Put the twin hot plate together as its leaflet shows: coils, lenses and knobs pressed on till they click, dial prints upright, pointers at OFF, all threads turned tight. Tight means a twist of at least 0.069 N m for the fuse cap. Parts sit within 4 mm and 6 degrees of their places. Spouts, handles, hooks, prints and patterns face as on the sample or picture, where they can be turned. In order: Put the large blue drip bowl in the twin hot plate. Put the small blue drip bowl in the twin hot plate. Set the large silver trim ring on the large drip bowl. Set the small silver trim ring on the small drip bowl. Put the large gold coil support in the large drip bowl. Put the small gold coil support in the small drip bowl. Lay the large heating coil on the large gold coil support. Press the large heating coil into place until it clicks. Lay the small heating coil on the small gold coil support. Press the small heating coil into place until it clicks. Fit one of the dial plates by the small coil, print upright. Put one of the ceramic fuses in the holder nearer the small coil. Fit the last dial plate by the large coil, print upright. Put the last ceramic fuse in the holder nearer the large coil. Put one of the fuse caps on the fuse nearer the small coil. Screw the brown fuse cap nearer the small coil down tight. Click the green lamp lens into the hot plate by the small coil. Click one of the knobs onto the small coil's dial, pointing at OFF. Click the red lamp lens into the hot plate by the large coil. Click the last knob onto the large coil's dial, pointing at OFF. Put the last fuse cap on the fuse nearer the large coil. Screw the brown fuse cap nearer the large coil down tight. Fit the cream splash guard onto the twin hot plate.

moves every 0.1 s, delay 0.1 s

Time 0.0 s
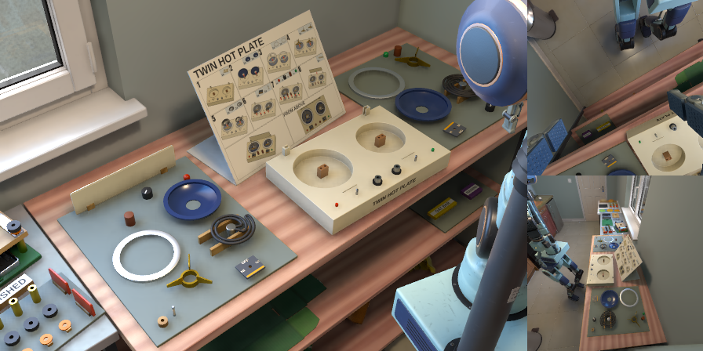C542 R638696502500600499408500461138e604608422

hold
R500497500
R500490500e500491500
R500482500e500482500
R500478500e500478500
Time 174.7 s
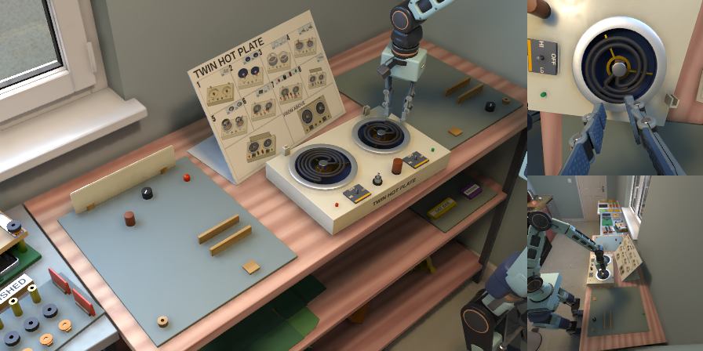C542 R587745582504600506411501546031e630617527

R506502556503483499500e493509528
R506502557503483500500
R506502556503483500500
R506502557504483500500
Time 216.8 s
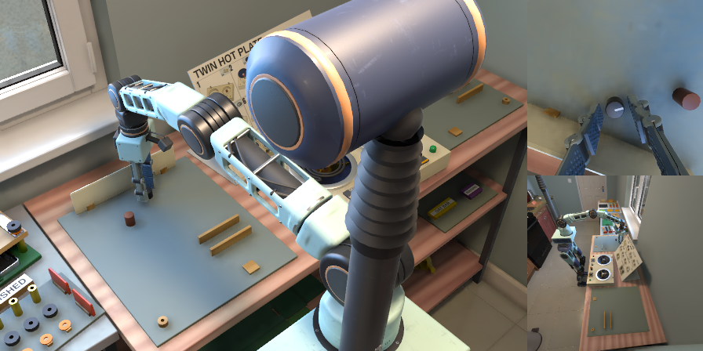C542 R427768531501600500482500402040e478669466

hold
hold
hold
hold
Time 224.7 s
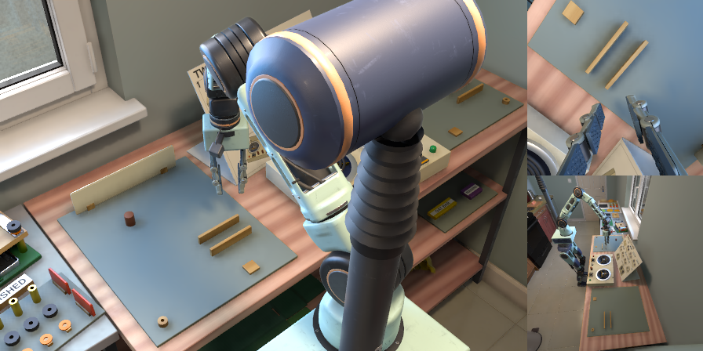C542 R478747512501600500401501488037e492623444

R452501496500482500500
R451501496500481500500
R452500496500481501500
R453500496500482501500
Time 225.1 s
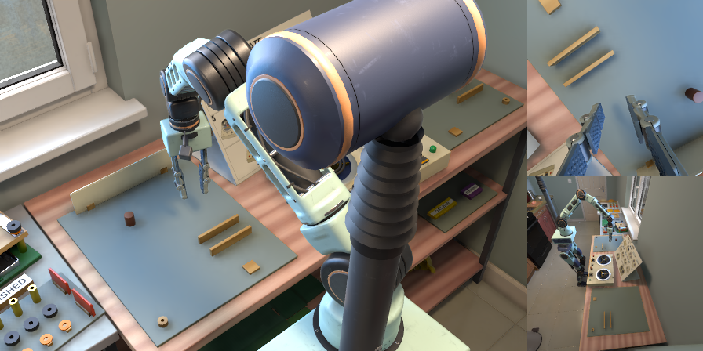C542 R457748510502600499408501461037e486628444

R452500496500482501500e482518500
R452501496500482500500
R453501496500482501500
R456504496500483501500
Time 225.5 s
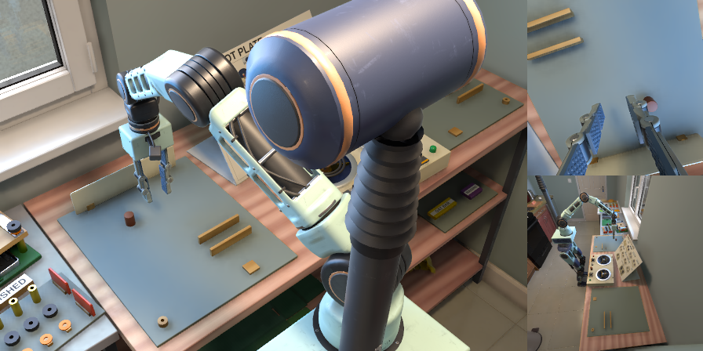C542 R436748509501600499422501438037e478636444

R460508497500485501500
R475514498500491501500
R492516500501497501500
R500511500
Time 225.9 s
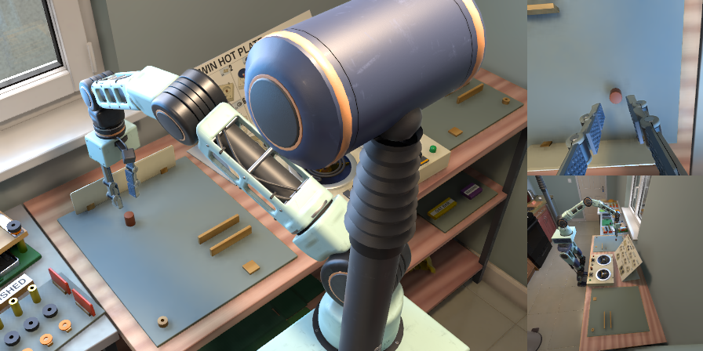C542 R420751507501600499437500423037e473646447

hold
hold
hold
R500508501
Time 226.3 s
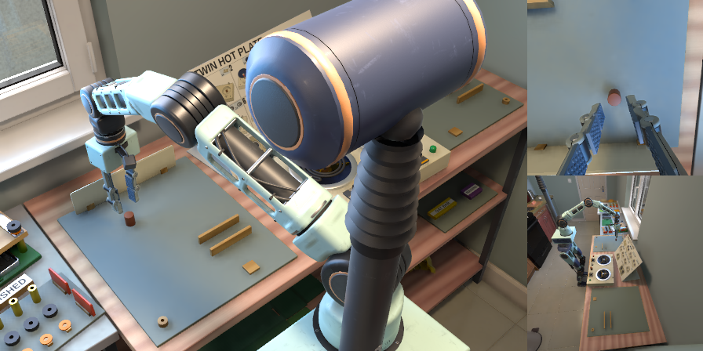C542 R420754507501600500437500422037e472647447

R500517501
R501523501
R501523500
R500520500
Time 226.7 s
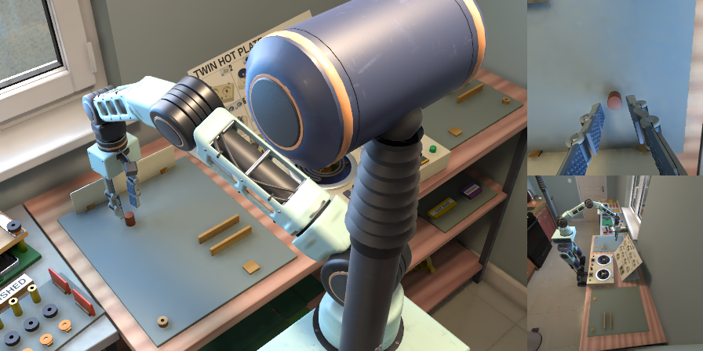C542 R420760507500600500437500422037e471650448

R500514500
R500507500
hold
hold
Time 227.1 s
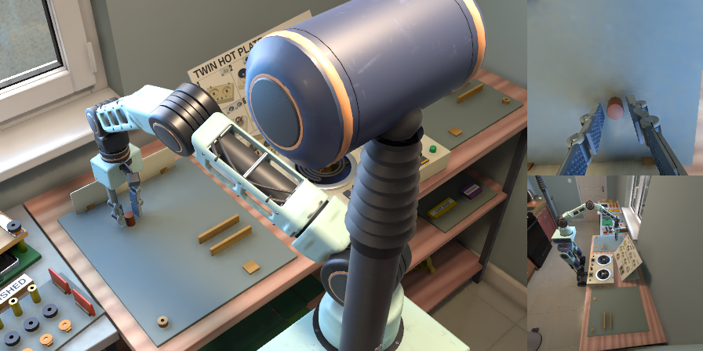C542 R420766507500600500437500422037e470653449

R500500500500500500464
hold
hold
hold
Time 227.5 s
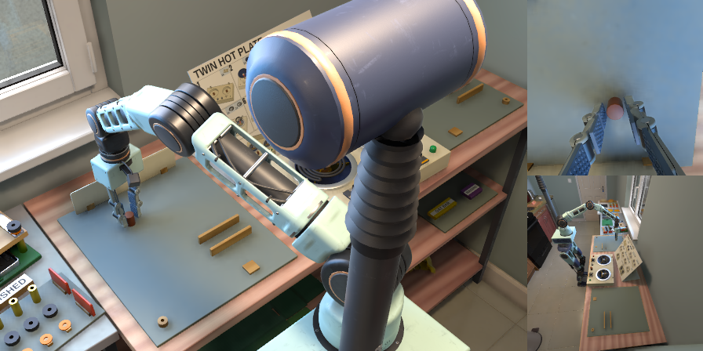C542 R420767507500600500437500422024e470653449

hold
hold
R500499500
R500492500
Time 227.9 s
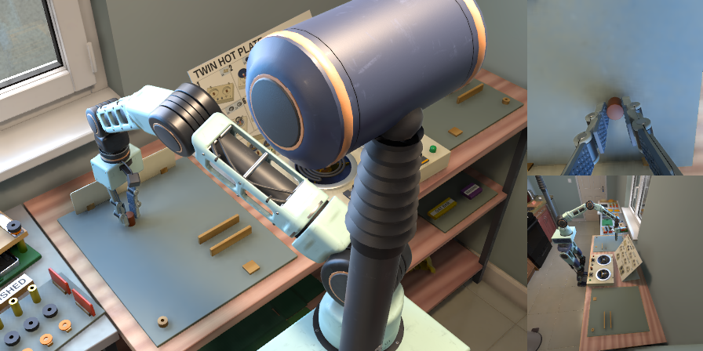C542 R420766507500600500437500422022e470653449

R502485500500499500500
R515480502500495500500
R531480505500490500500
R544484507499485500500
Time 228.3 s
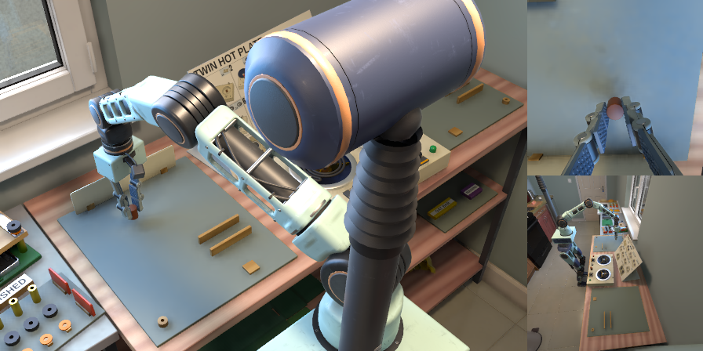C542 R424760508500600500441500419022e472648448

R552489508499482499500
R555492508499482499500
R556492508500481499500e528475505
R556492508500481500500e529477504
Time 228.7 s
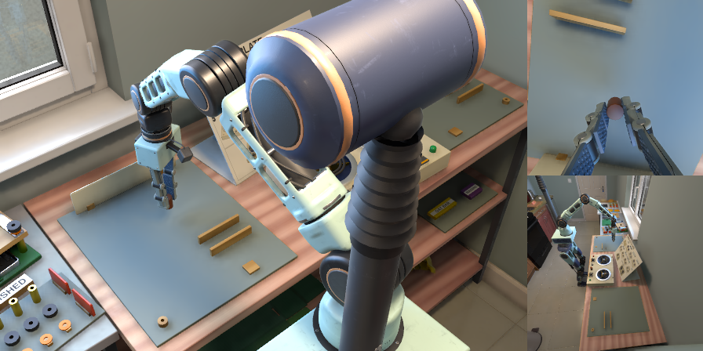C542 R446755511500600500464500407022e484635451

R555492508500481499500
R555492508500481499500
R556492508499481499500
R556492508499481500500
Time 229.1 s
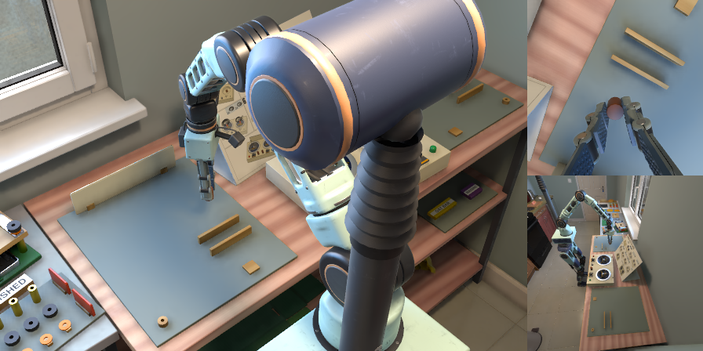C542 R470752514500600500492500400022e497626453

R554492508500481500500
R554492508500481499500
R554492508500481499500
R554493508500482500500
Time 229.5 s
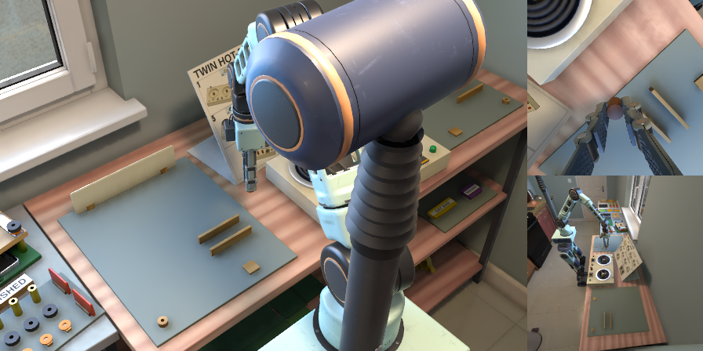C542 R494748518500600499520499402022e512620455

R555492509500481500500
R555492508500481499500
R555492508500481499500
R555492508500481500500
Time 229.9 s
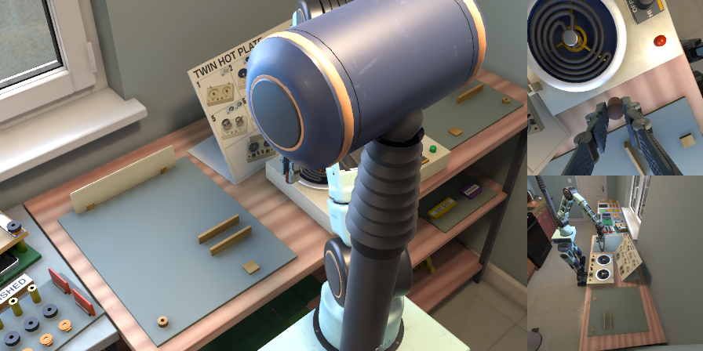C542 R518745521500600499547499412022e526616456

R555492508500482500500
R555492509500481500500
R555492508500481499500
R555493508500481499500
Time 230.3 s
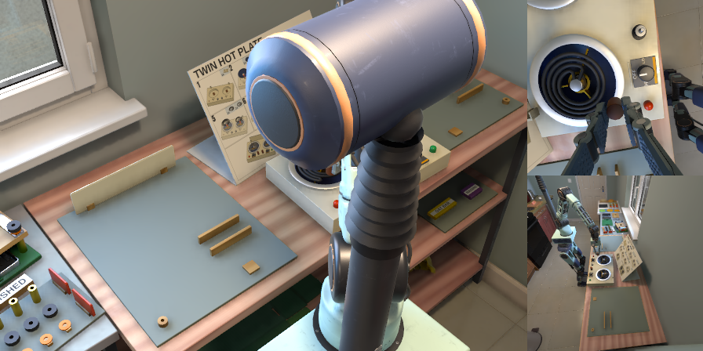C542 R541741525499600499569500428022e539615456

R555493508500481500500e525503503
R548498507500483500500
R541504506500486499500
R524511504500492499500
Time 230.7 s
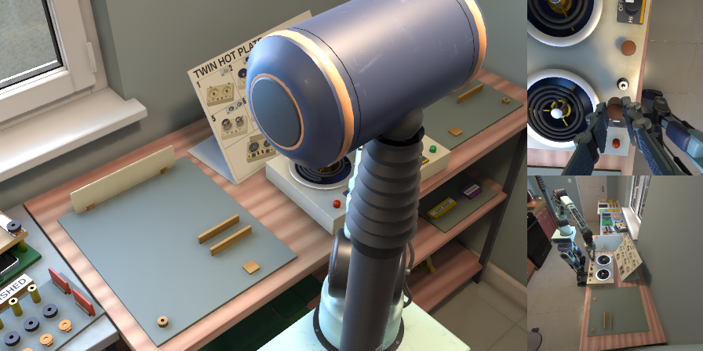C542 R564739528499600499586500449022e550617457

R509514502e513507504
R499510500
R499503499
hold
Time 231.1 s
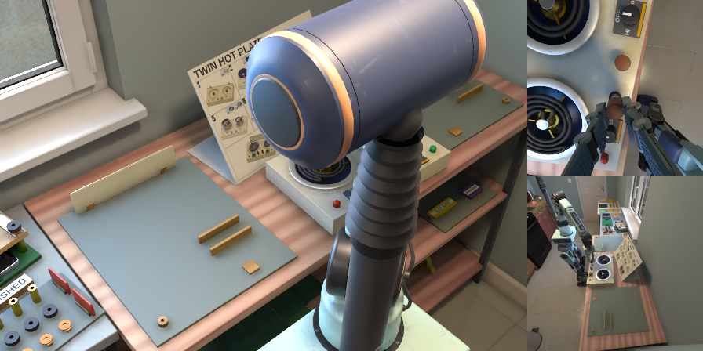C542 R568744528500600499588499453022e556620459

hold
R500506500
R500512500
R500514499
